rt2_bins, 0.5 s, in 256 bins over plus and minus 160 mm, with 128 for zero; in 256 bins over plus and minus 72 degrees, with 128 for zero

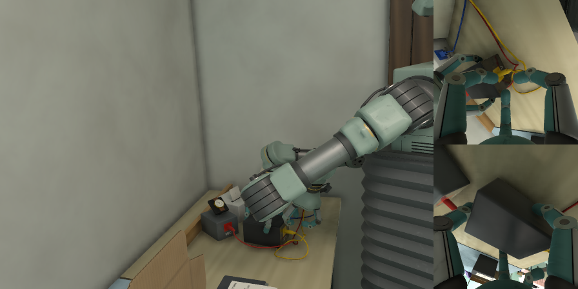R 488 204 56, 2 27 -96, -94 -33 -11, 107, tips 0 -64 146, 51 29 147, -56 25 147. L 378 174 83, 41 -7 -91, -87 -34 -37, 30, tips 0 23 133, 20 -11 133, -20 -12 133. Base. Camera -282 1076 625, 73 -65 -24, -68 -73 -8

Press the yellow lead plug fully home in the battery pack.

0 128 129 130 128 128 123 52 128 97 130 167 150 138 87 147 137 128 128 128 128 128 128 203 128 128 128 128 128 128 128 128 128 128 128 128
